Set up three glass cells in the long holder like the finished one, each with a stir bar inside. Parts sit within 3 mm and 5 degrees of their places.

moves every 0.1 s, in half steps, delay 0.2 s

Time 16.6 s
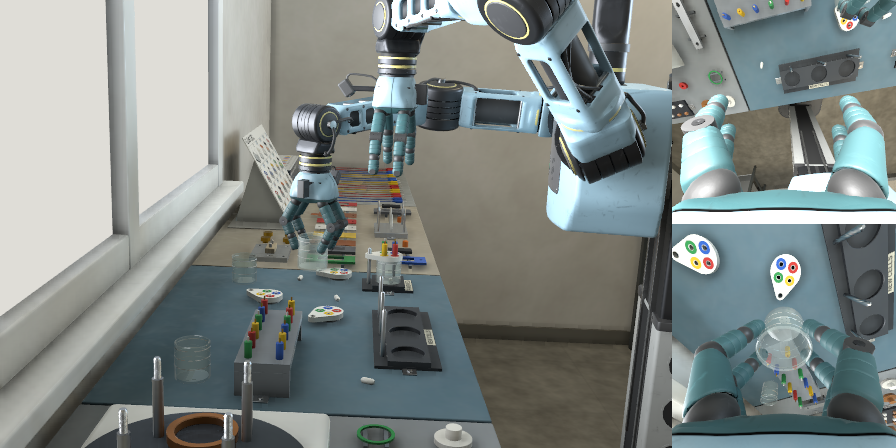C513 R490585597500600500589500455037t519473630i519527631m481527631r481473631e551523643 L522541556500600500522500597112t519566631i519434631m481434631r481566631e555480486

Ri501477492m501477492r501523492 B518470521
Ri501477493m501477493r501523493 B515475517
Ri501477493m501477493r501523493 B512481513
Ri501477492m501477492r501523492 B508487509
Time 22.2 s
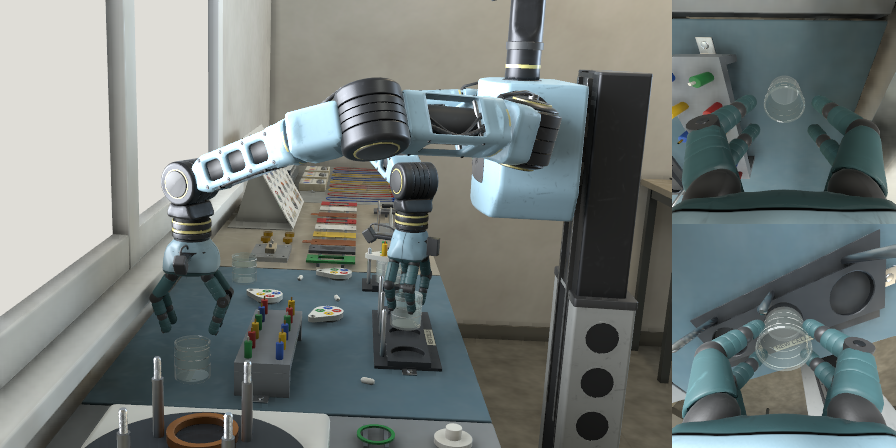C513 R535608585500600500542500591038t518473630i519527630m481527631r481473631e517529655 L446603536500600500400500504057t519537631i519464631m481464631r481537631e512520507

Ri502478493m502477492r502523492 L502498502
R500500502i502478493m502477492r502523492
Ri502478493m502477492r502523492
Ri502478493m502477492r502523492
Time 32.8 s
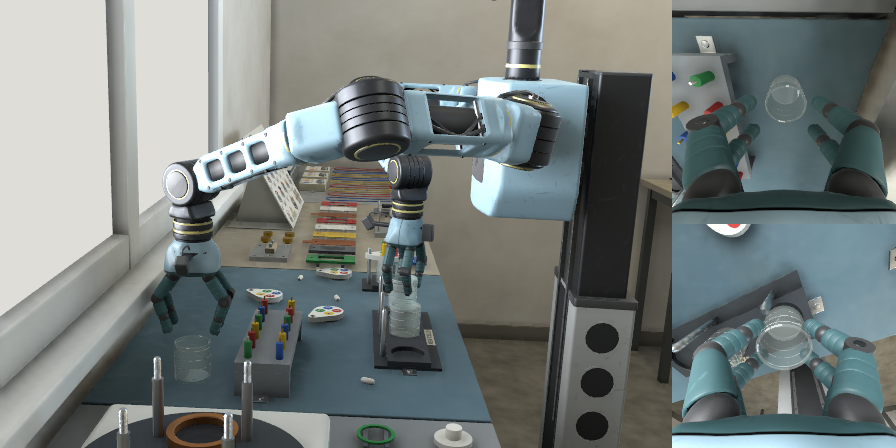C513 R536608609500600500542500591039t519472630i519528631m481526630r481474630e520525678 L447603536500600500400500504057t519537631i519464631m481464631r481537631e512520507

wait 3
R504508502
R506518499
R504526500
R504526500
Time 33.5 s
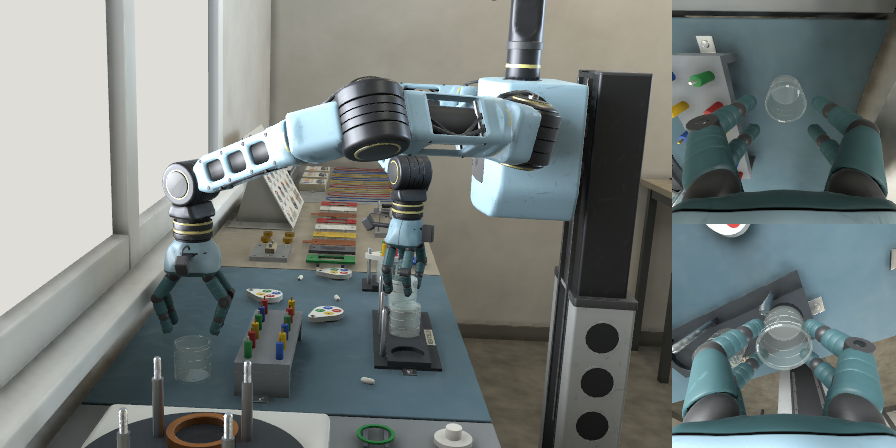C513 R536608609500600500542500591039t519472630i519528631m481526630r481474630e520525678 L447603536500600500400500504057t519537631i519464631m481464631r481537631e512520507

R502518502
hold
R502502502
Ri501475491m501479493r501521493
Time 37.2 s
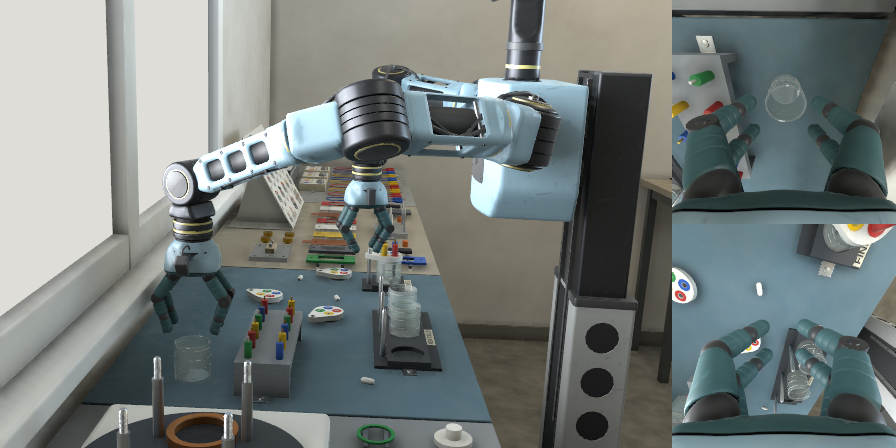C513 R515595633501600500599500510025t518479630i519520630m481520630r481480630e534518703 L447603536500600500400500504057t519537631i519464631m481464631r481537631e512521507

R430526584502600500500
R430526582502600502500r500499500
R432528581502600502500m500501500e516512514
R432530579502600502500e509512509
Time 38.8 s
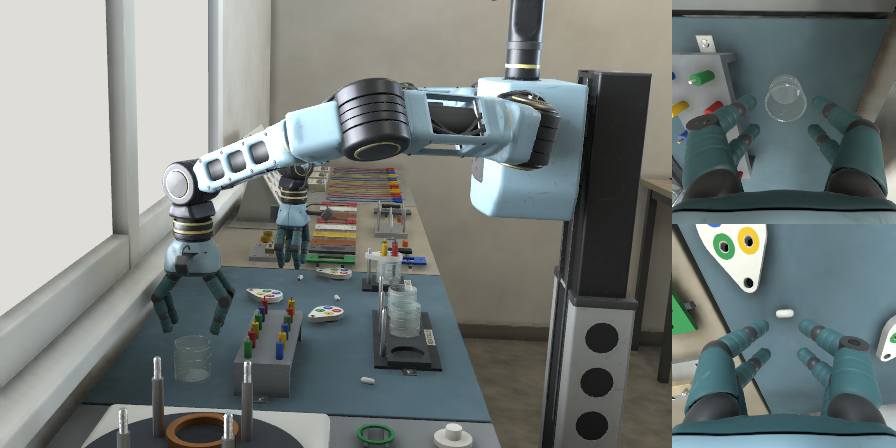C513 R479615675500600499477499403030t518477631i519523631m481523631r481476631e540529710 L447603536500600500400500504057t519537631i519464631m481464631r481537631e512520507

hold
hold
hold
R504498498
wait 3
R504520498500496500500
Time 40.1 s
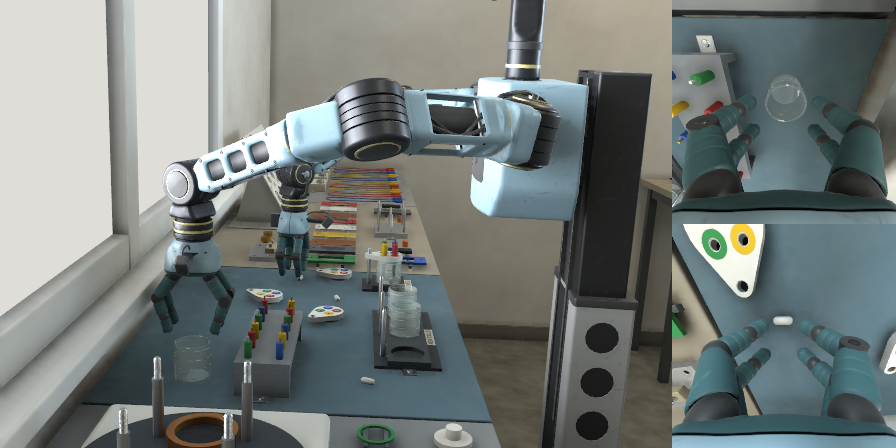C513 R479621674500600500481500402030t518477631i519523631m481523631r481476631e539531708 L447603536500600500400500504057t519537631i519464631m481464631r481537631e512520507

Rt500506500i500495500m500495500r500505500
R502506500498500500500i500495500m500495500r500505500
hold
Rt500503499i500496499m500497499r500503499
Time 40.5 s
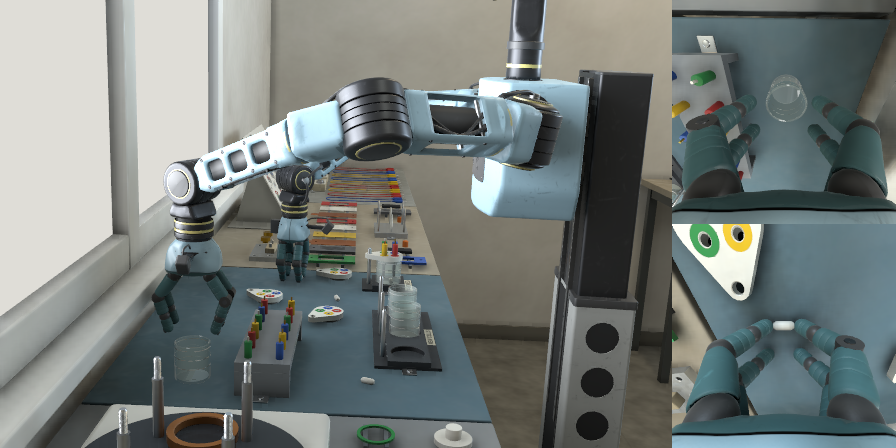C513 R479623674500600501481501402021t518481631i519519631m481519631r481481631e538532708 L447603536500600500400500504057t519537631i519464631m481464631r481537631e512520507

R504508500i500496498m500499499
R506502497t500505498i500494498m500497499r500503499
R513478487500490500500
R525450471500480500500
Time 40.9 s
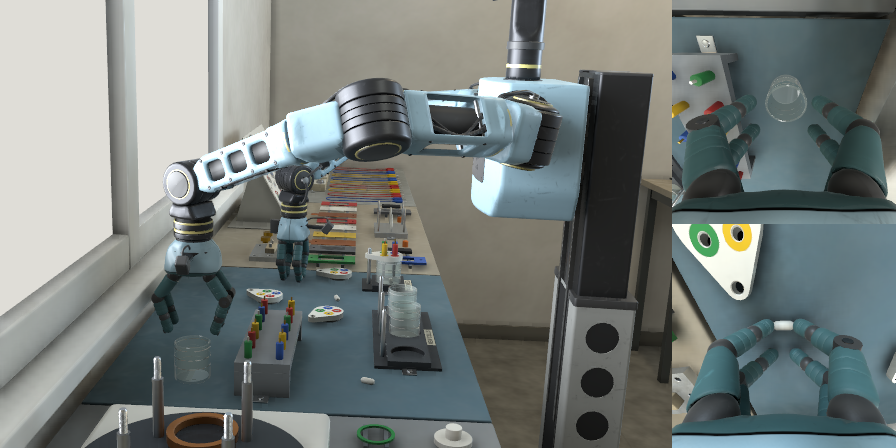C513 R479623674500600500481500402018t518482631i519517631m481514630r481486630e538533708 L447603536500600500400500504057t519537631i519464631m481464631r481537631e512521507

R550426439500464502500
R575418408498452502500
R593422386498442500500e500460500 Le498500504
R598428377500440498500
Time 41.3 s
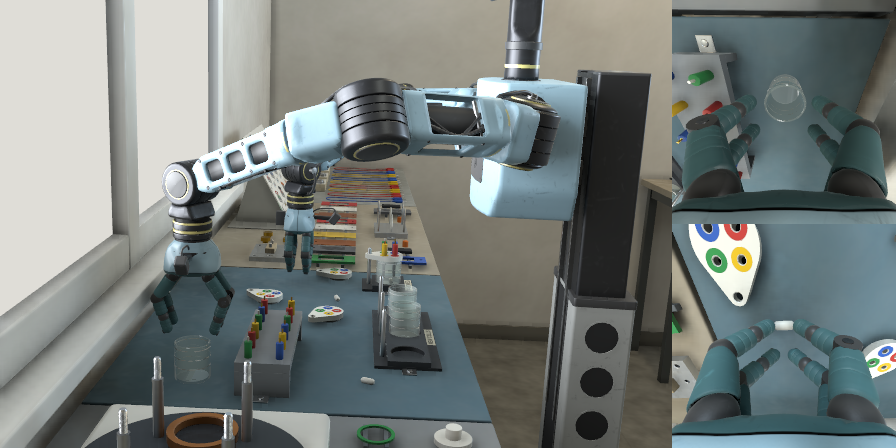C513 R484615667500600500495500400017t518483631i519517631m481512630r481488630e540529709 L446603536500600500400500504057t519537631i519464631m481464631r481537631e512520507

R602436373500438498500
R603442373500438498500
R605444373500438498500
R605448371500438498500
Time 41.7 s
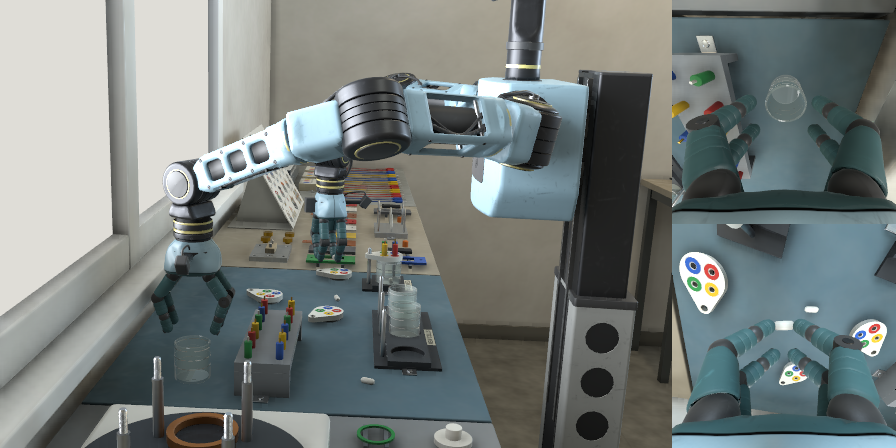C513 R501603646499600500530500405017t518483631i519517631m481512630r481488630e539523709 L447603536500600500400500504057t519537631i519464631m481464631r481537631e512520507

R605454369500438498500e437474414
R607466368500438498500
R603494373498440498500
R595526384498442498500
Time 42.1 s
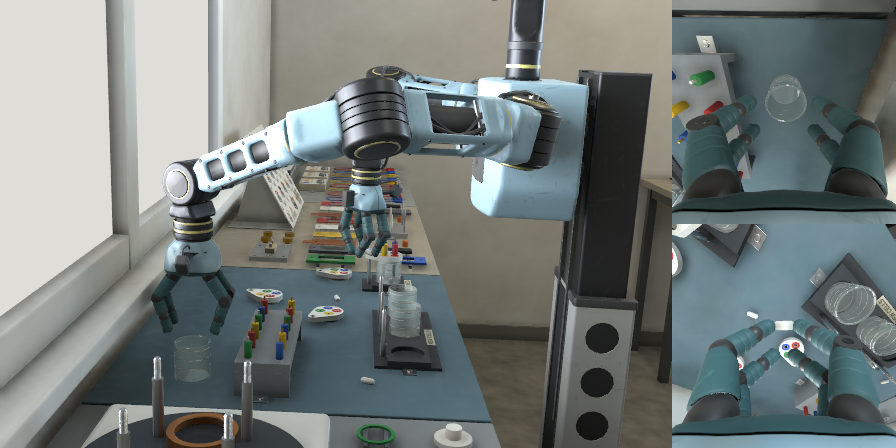C513 R516595627499600501559501419017t518483631i519517631m481512630r481488630e530519698 L447603536500600500400500504057t519537631i519464631m481464631r481537631e512520507

R566560421498458498500
R536576460498476498500
R515560488
hold
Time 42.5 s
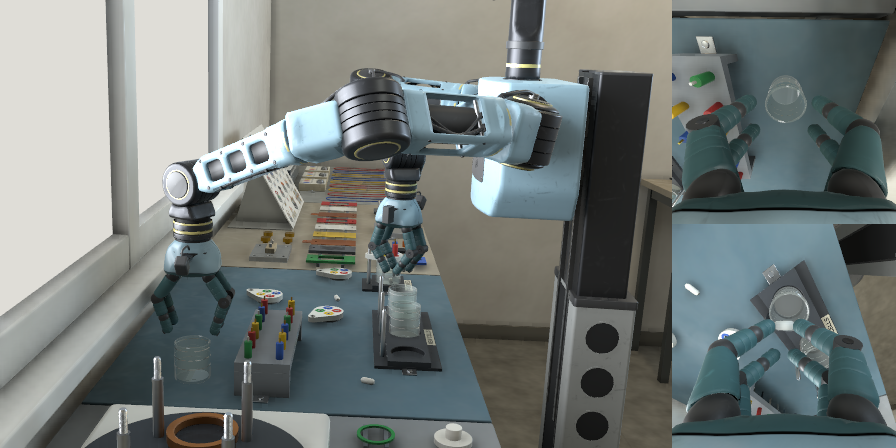C513 R532600606500600501583501445017t518483631i519517631m481512630r481488630e520520678 L447603536500600500400500504057t519537631i519464631m481464631r481537631e512520507

hold
hold
R502500500
hold
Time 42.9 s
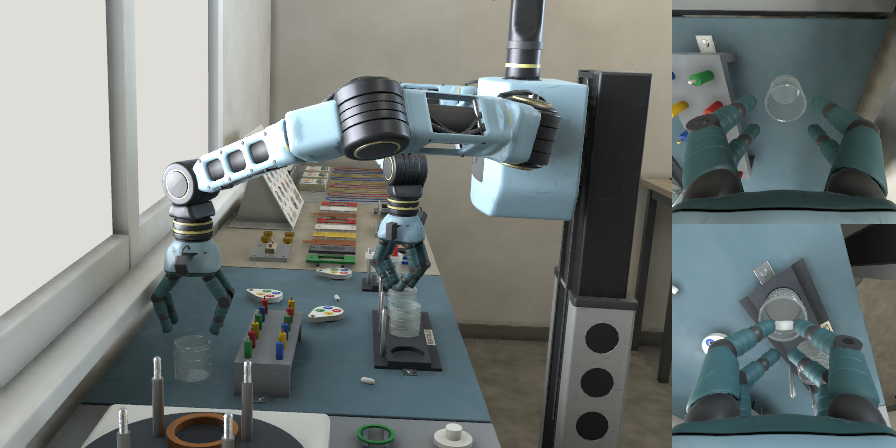C513 R533606605500600500584500446017t518483631i519517631m481512630r481488630e519525676 L447603536500600500400500504057t519537631i519464631m481464631r481537631e512520507

hold
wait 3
R502500504
hold
hold
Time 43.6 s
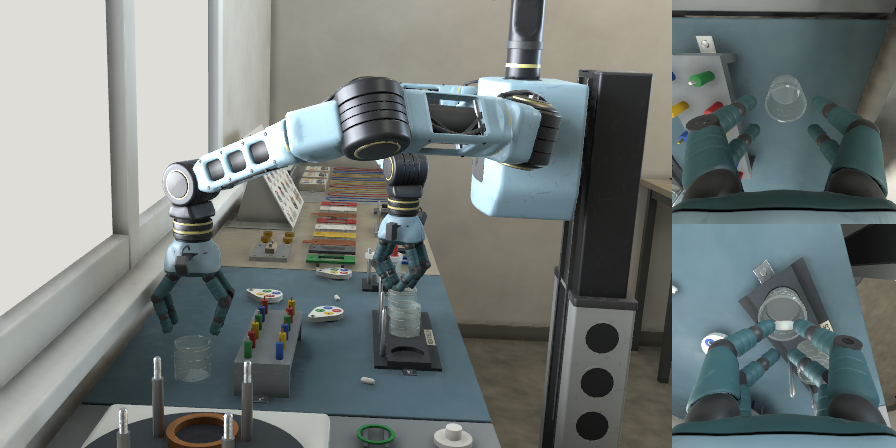C513 R533606605500600500584500446017t518483631i519517631m481512630r481488630e519525676 L447603536500600500400500504057t519537631i519464631m481464631r481537631e512520507

hold
hold
Rt500502500i500497499
Rt500499500i500499500
Rt500498500i500502500m500502500r500498500
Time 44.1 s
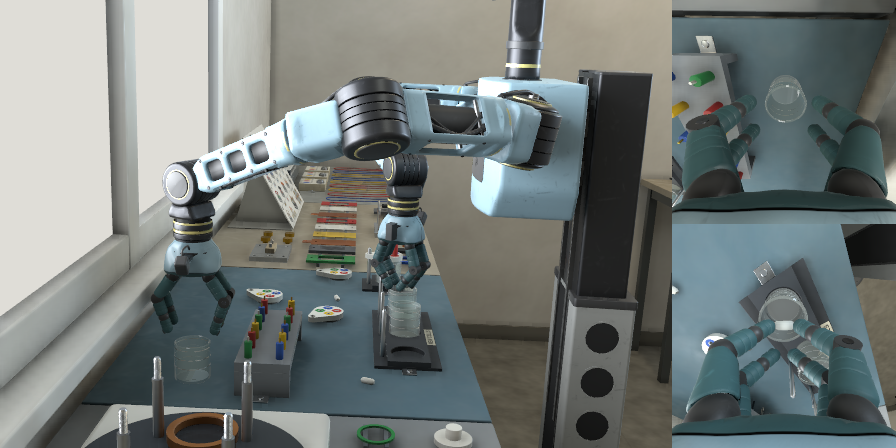C513 R533606605500600500584500446017t518483631i519517631m481512630r481488630e519525676 L447603536500600500400500504057t519537631i519464631m481464631r481537631e512520507

Rt500496500i500504500m500505500r500495500
Rt500496500i500505500m500506500r500494500
Ri500503500m500506501r500494501
Rm500505501r500495501
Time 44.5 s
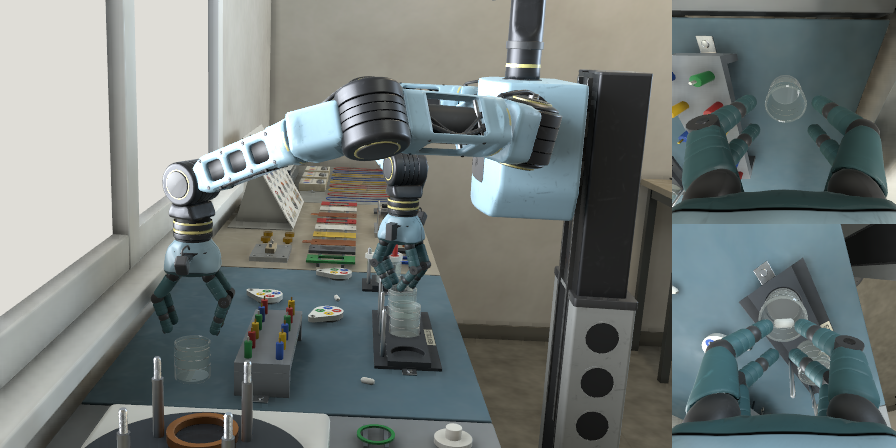C513 R533606605500600500584500446023t518480631i519520631m481514630r481485630e519525676 L447603536500600500400500504057t519537631i519464631m481464631r481537631e512520507

Rm500504501r500496501
R502484502500498500500m500503501
R500456502500496500500
R492438523500478500500t500489500i500511500m500513500r500488500
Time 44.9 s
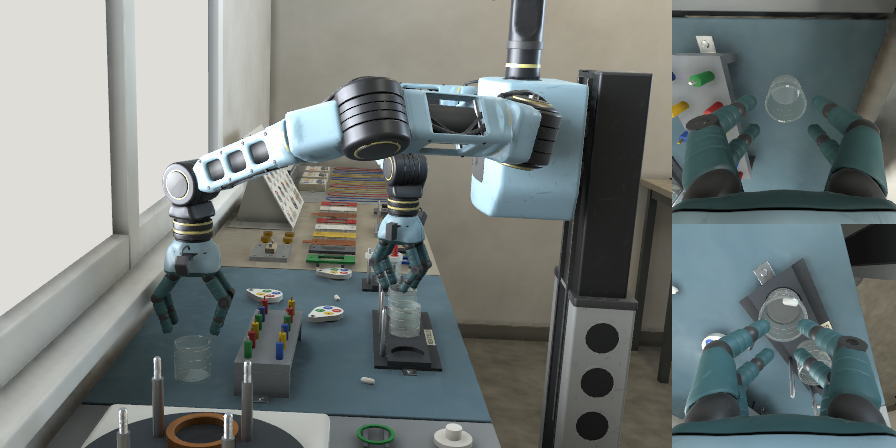C513 R533606605500600500584500446027t518478631i519522631m481520631r481480631e519525676 L447603536500600500400500504057t519537631i519464631m481464631r481537631e512520507

R480438560500448502500t500483500i500517500m500518500r500482500
R470454596500422500500
R460474621500408500500e567470622
R457490629500404500500
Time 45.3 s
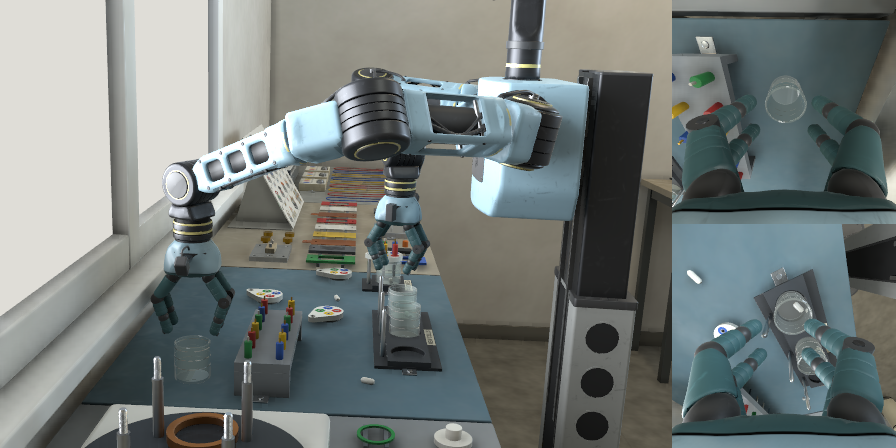C513 R531596611500600500593500463049t518466631i519532632m481532631r481468631e521520681 L447603536500600500400500504057t519537631i519464631m481464631r481537631e512520507

R455500631502402500500
R455506629502402502500
R455510629502402502500
R455512629502402502500e592510575
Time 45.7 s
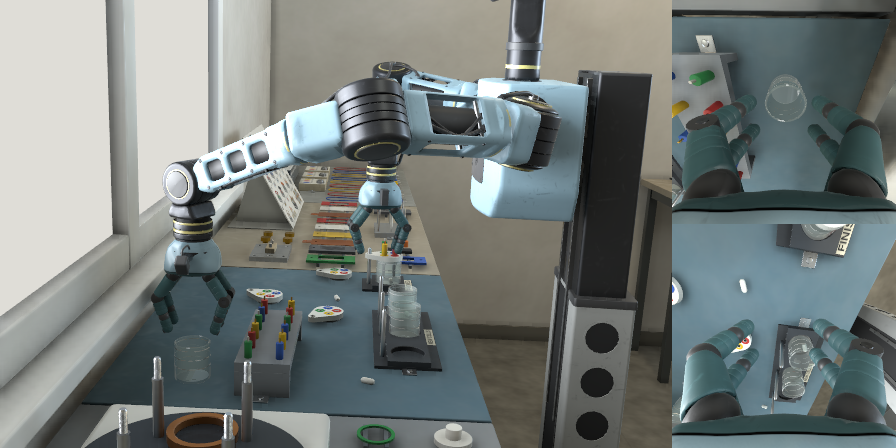C513 R523594633500600499598500519061t518461631i519538631m481538631r481462631e534516703 L447603536500600500400500504057t519537631i519464631m481464631r481537631e512520507

R455514631502402502500e589510561
R455518631502402502500
R455524631502402502500
R459534625502402502500
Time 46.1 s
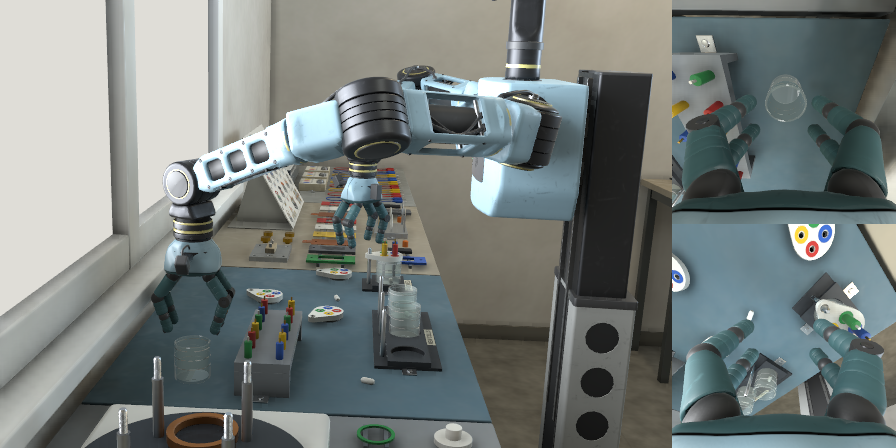C513 R515596655500600499572501570061t518461631i519538631m481538631r481462631e550518717 L447603536500600500400500504057t519537631i519464631m481464631r481537631e512520507

R462550617502400502500
R469566592502418502500
R483578554502450500500
R494570523
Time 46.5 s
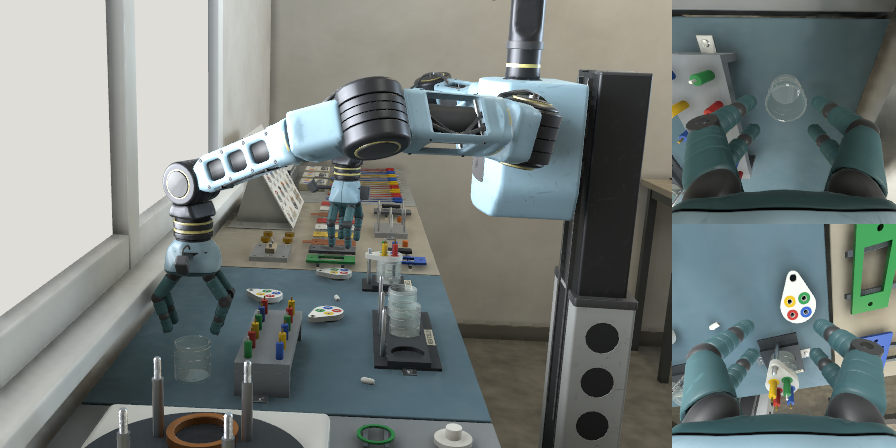C513 R507603675500600499521501598061t518461631i519538631m481538631r481462631e562522723 L447603536500600500400500504057t519537631i519464631m481464631r481537631e512520507

R501544506
hold
R502504500502500502500
hold
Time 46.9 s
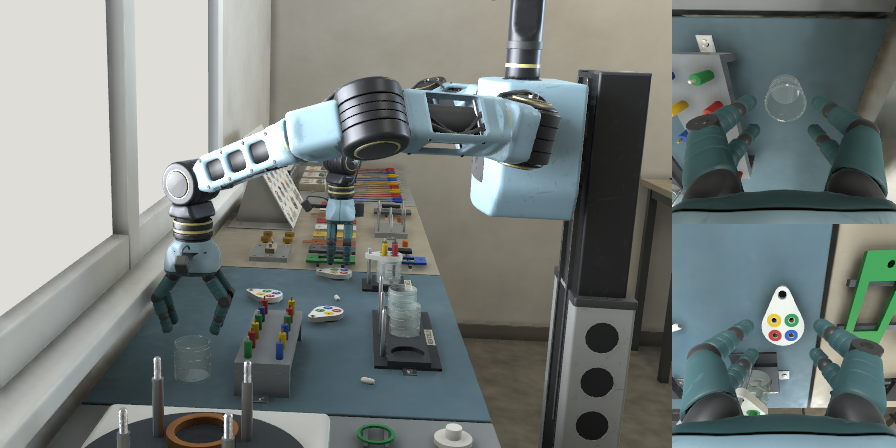C513 R506613680501600499506501600061t518461631i519539631m481538631r481462631e561525722 L446603536500600500400500504057t519537631i519464631m481464631r481537631e512520507

hold
hold
hold
R502498500
hold
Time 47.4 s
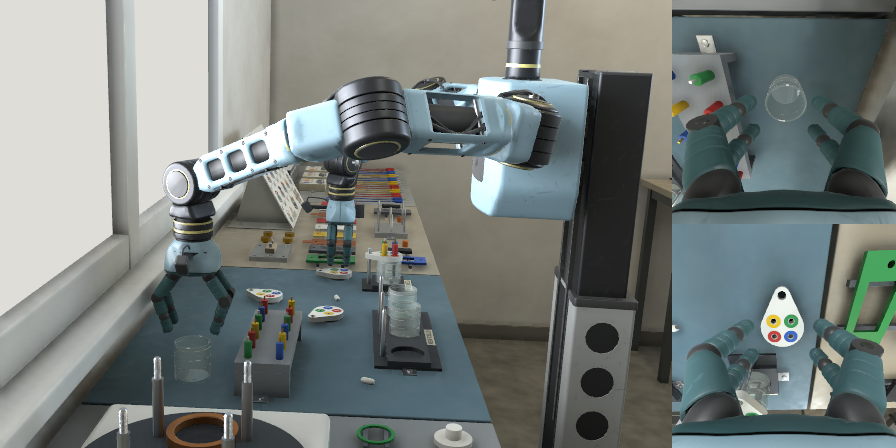C513 R506614680500600500506500600061t518461631i519539631m481538631r481462631e560525722 L447603536500600500400500504057t519537631i519464631m481464631r481537631e512520507

R502496498
hold
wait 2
R502522498
R502542496
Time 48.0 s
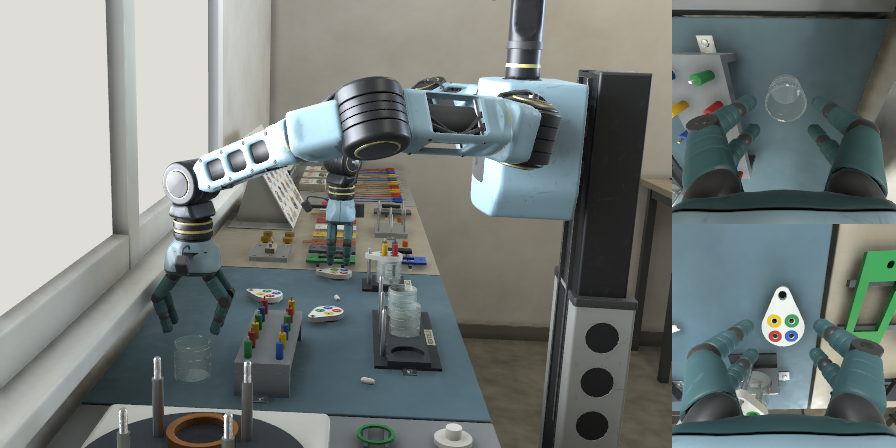C513 R506613680500600500506500600061t518461631i519539631m481538631r481462631e560525722 L447603536500600500400500504057t519537631i519464631m481464631r481537631e512520507

R502550496
R502542498t500506500i500494500m500494500r500506500
R504524500t500512500i500488500m500488500r500512500
R504510500t500512500m500488500r500512500
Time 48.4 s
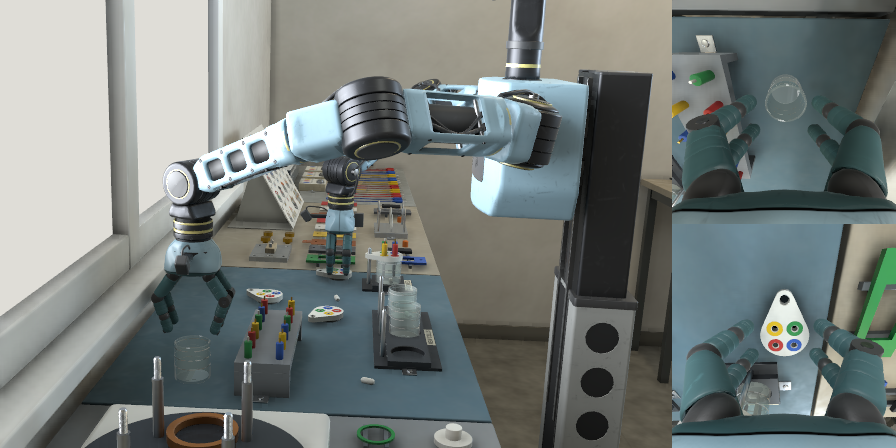C513 R505620679500600500506500600061t518461631i519538631m481538631r481462631e558527721 L447603536500600500400500504057t519537631i519464631m481464631r481537631e512520507

Rt500503499i500495499m500495499r500505499
Rt500504498i500491498m500490498r500509498
Rt500509497i500483495m500483495r500517496
R502494500t500512497i500481495m500480495r500519495
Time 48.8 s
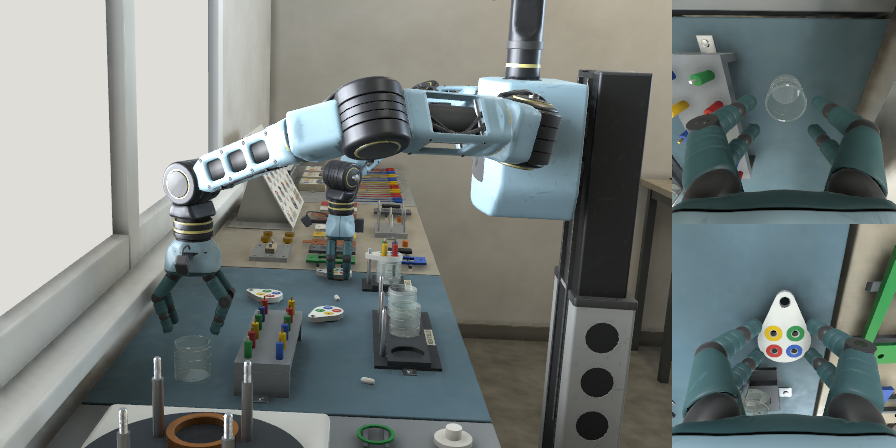C513 R506622679500600500506500600045t518469631i519531631m481531631r481469631e557528721 L447603536500600500400500504057t519537631i519464631m481464631r481537631e512520507

R503464494r500519495
R506430483i500483496m500482496
R515400452502498502500
R528388417504498500500
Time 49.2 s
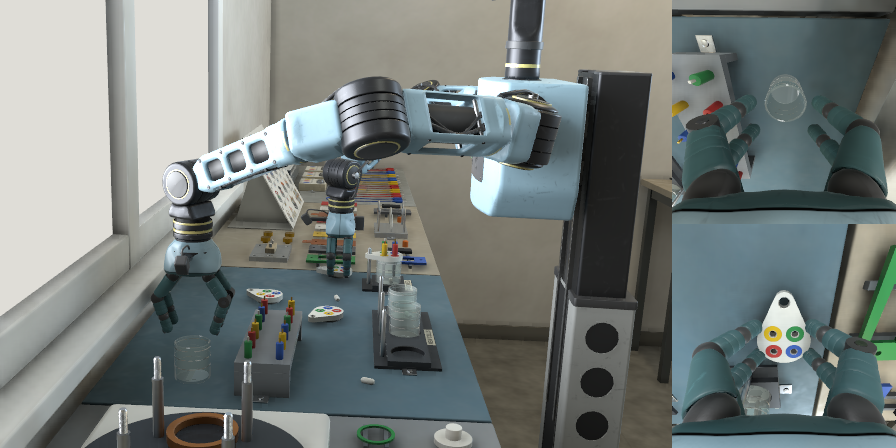C513 R506619679500600500506500600042t519471630i519529631m481530631r481470631e558528721 L446603536500600500400500504057t519537631i519464631m481464631r481537631e512520507

R540396381506498499500
R548412360508498499500
R557432347e403464440
R562448343506496497500e389464421
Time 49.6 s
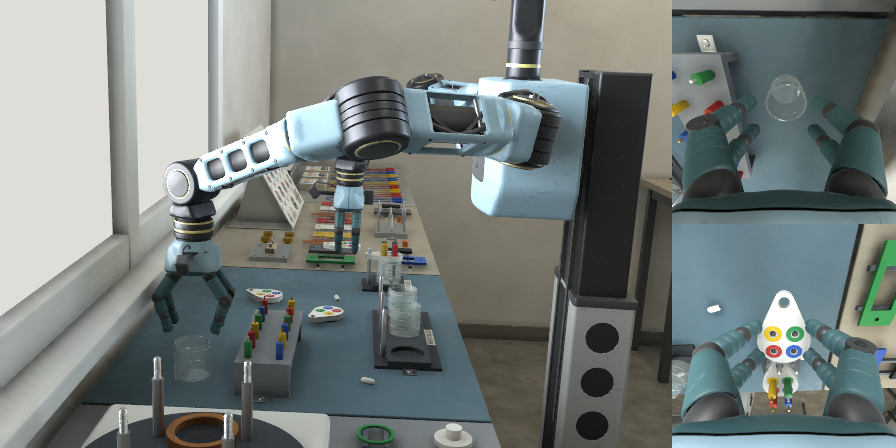C513 R510601664499600503505498600042t519471630i519529631m481530631r481470631e557523721 L447603536500600500400500504057t519537631i519464631m481464631r481537631e512520507

R570460342504498498500e385468399
R576470341504498498500e385474375
R582484343504498500500e391486354
R583500349504498500500
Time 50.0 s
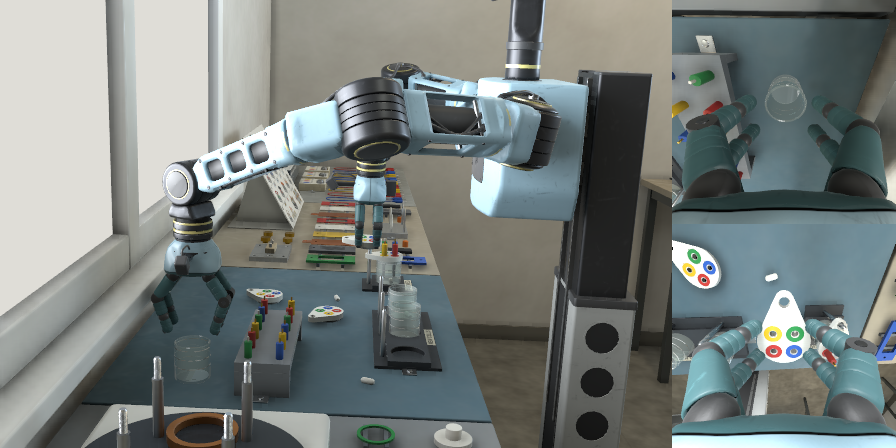C513 R521592638500600507504493600042t519471630i519529631m481530631r481470631e539517708 L446603536500600500400500504057t519537631i519464631m481464631r481537631e512520507

R570526376504498498500
R553546410502498498500
R531548451
R516536480
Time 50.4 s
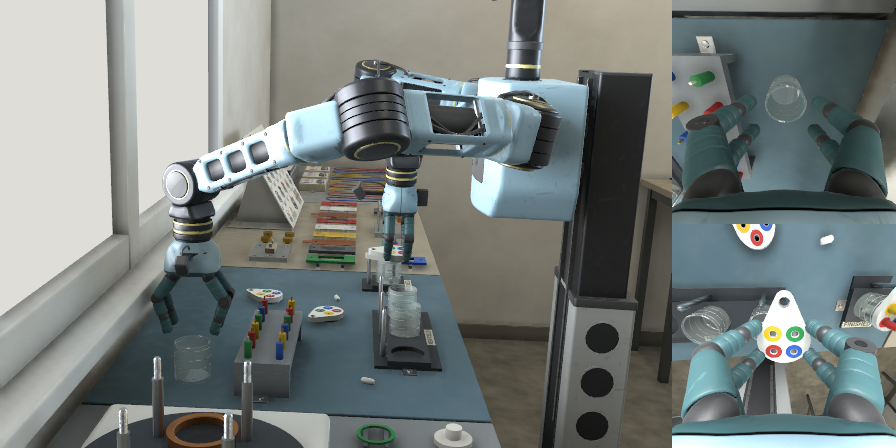C513 R533593614500599511502489599042t519471630i519529631m481530631r481470631e522516683 L447603536500600500400500504057t519537631i519464631m481464631r481537631e512520507

R508518495
R504508500
hold
hold
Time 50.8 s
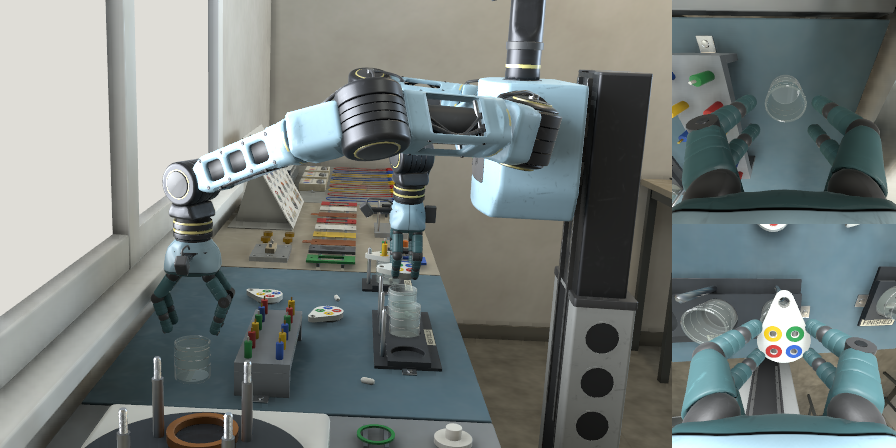C513 R536599610500599511502489599042t519471630i519529631m481530631r481470631e519520674 L447603536500600500400500504057t519537631i519464631m481464631r481537631e512520507

hold
hold
hold
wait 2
R502500502
